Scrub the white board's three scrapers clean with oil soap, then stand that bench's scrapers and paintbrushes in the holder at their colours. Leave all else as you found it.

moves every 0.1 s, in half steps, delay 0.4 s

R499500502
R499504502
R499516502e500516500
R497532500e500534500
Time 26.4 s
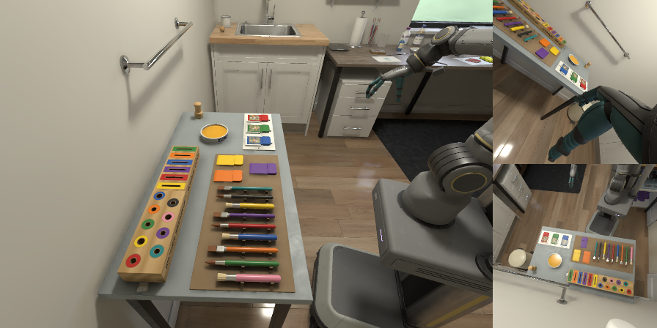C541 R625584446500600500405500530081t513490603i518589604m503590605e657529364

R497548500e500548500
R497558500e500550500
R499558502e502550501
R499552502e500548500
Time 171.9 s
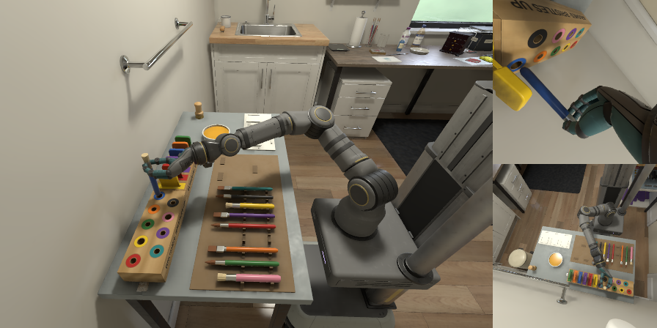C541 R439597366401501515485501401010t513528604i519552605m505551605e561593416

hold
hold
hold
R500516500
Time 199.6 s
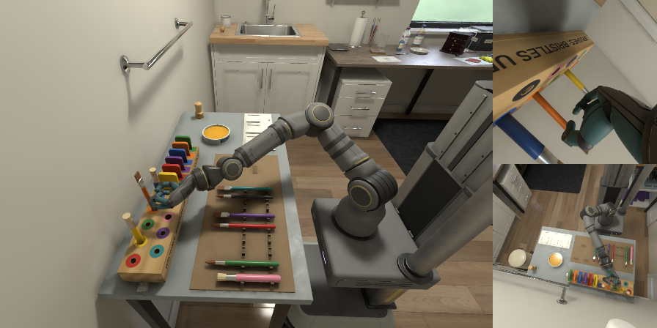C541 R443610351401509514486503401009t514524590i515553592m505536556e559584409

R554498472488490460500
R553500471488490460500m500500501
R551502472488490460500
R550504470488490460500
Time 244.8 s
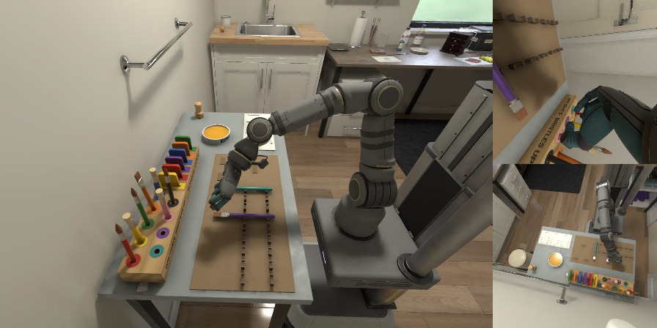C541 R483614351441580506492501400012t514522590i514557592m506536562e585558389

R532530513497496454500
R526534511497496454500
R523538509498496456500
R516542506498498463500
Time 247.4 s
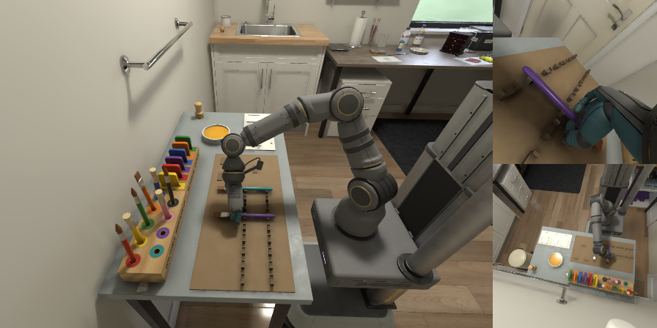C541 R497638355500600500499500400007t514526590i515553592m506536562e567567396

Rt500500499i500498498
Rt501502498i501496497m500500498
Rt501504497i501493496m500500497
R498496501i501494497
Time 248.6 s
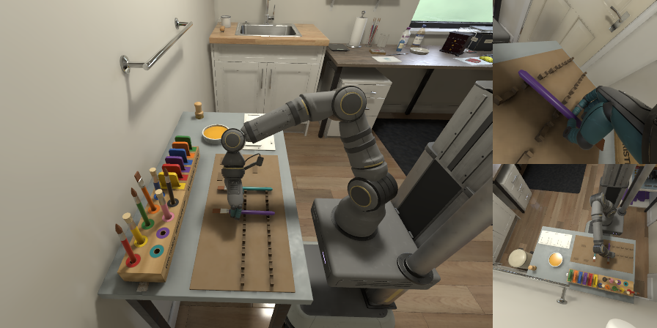C541 R497632355498600500499500400001t514528590i515547592m506537557e570564394

R476444485504502543500m500501499
R470446484504504543500
R466450481504504543500
R463452479503504546500
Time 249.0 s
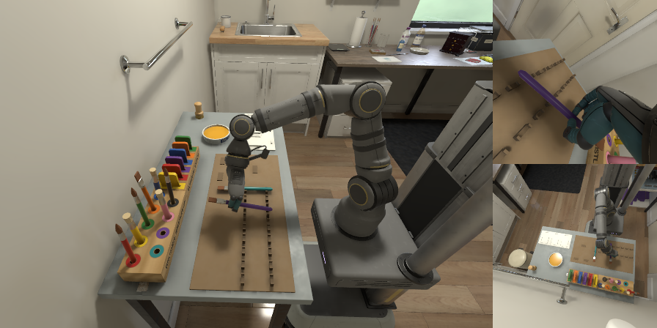C541 R494620353476597502496501400001t514528590i515547592m506537554e580558387

R460456478503504546500
R457458478503504546500
R453464476502502544500
R452466474502502544500
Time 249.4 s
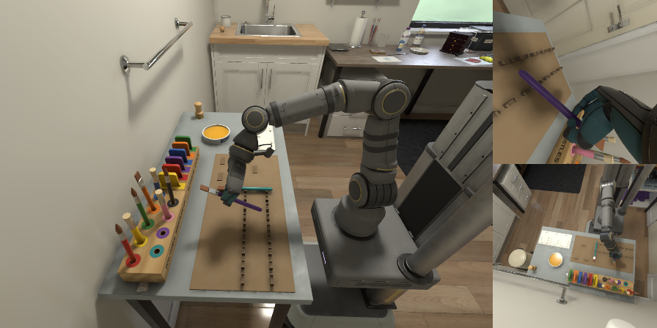C541 R487610349451587505494503400002t514528590i515547592m506537553e587555382

R449472473502504544500
R448474474503504546500
R444476477503504546500
R444478477503504546500
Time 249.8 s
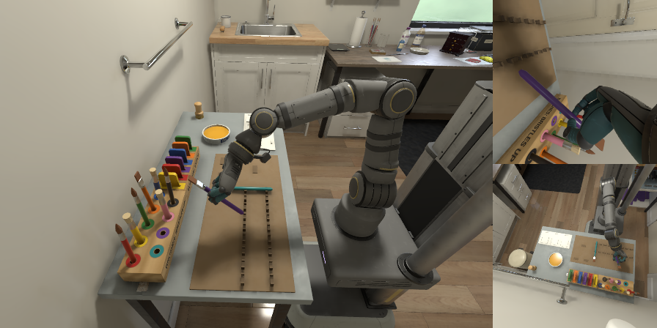C541 R478602345428569508491502400002t514528590i515547592m506537553e588556385

R441484476502504544500
R440488477502504544500
R438492478504502543500
R438494481504502543500
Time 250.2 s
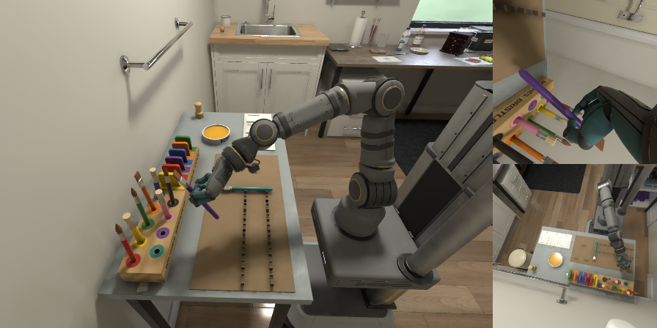C541 R468596340412545512488501401002t514528590i515547592m506537553e581559391

R440498484504502536500
R446504490502502525500
R465514494501502513500
R486522500
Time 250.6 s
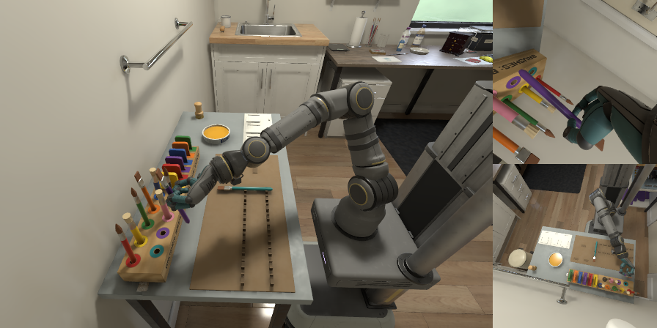C541 R456593336403519514486500401002t514528590i515547592m506537553e567569399

R498522501
R501520502e492520513
R500512500e492516510
Re496508505
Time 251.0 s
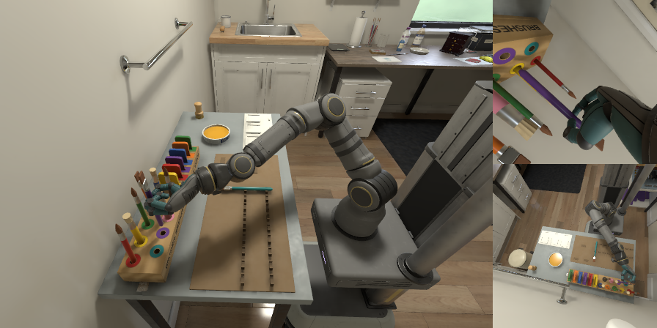C541 R448594334401504516484499401002t514528590i515547592m506537553e558577401

hold
hold
hold
hold
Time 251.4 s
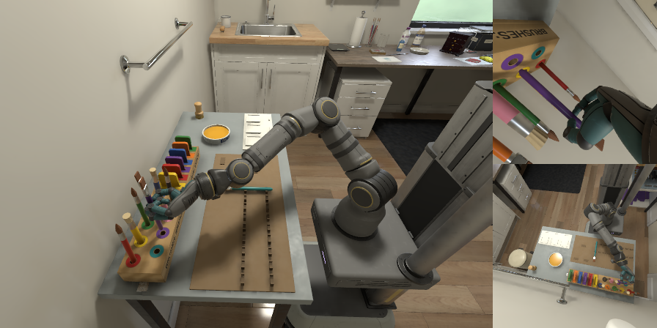C541 R448597334401504516484499401002t514528590i515547592m506537553e557579403

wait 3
R498508501499500498500
R498516501498500497500
R498524501
R500524500
R500518500
hold
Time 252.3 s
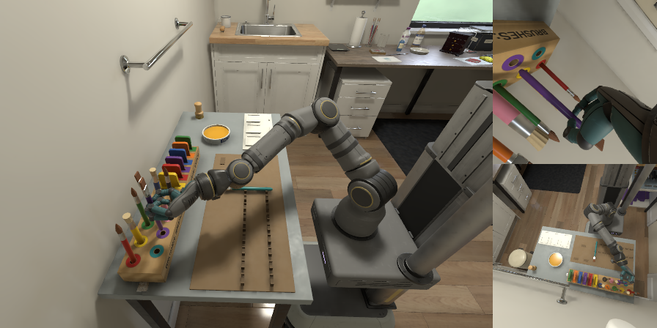C541 R448597334401504516484499401002t514528590i515547592m506537553e557580403

hold
hold
R501516502
R501534502498500501500
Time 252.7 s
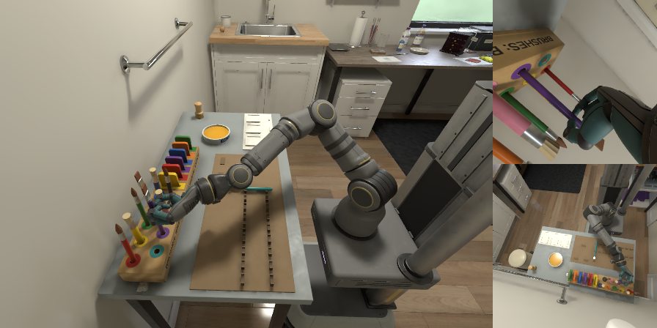C541 R448602334401506516484498401002t514528590i515547592m506537553e555582404

R501548502
R500548500
R500532500
hold
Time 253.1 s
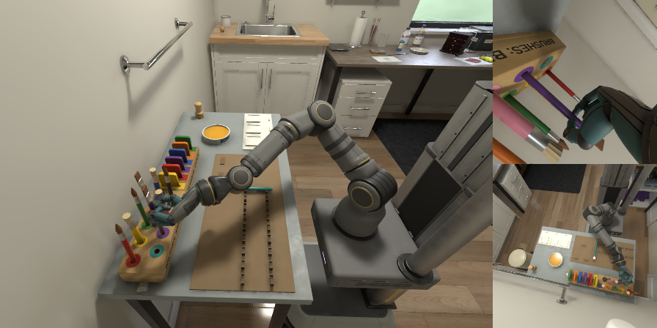C541 R448605334401505516484498401002t514528590i515547592m506537553e555584405

hold
hold
Rt501505498i501495497
R501498502t500502499i500498499
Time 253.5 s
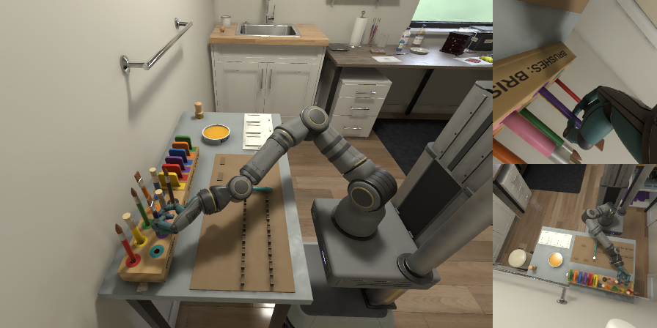C541 R448611334401505516484497401002t514528590i515547592m506537553e553589406

R508498502501500497500t500499500i500501500
R517496504t500498500
R532494505500500496500t500498500i500502500e525484513
R543492511497500492500t500496500i499505500m500500501
R554492520499498479500i499506500m500499505
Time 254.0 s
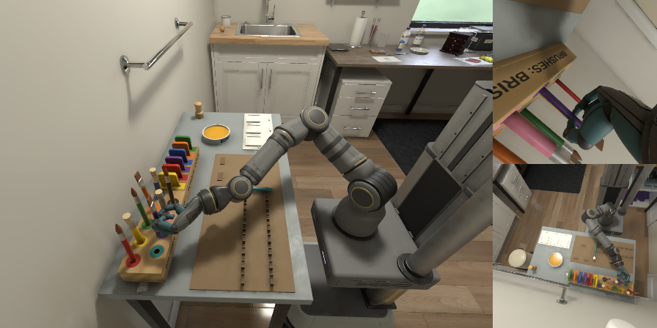C541 R448611334401505516484497401002t514528590i515548592m506537553e553588406

R557492530498496468500t500498501m500499506
R557494537497496459500m500499506
R553498542495496456500m499500504
R551500546497496454500m499500503
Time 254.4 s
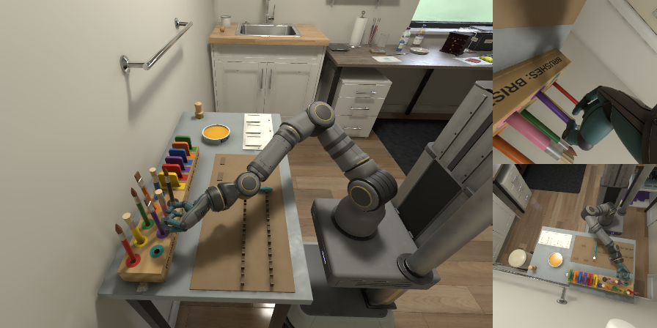C541 R455610336402512515484498401008t514524590i515552592m506537555e559583408

R549502547497496454500
R546502549497496454500
R544504550497496454500
R541504552497496454500
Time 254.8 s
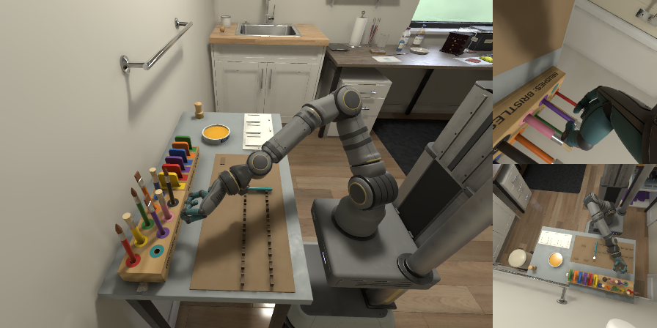C541 R465610342407534513486499401009t514524591i514554592m505536561e571572406

R541506552496496457500e522476460
R539508553496496457500e510482467
R538510554498496456500e499490477
R536512555497496454500e490496488
